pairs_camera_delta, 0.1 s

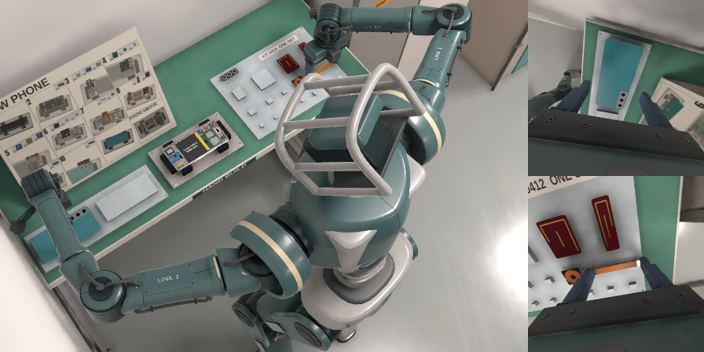R 160 -301 2056, -2 44 90, 81 -52 28, 81. L -482 113 1763, -4 44 90, -59 -73 34, 88. Base. Camera 1725, 4 -44 -90

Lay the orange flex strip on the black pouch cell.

R: position x=+0 y=-1 z=-3 grip=-5
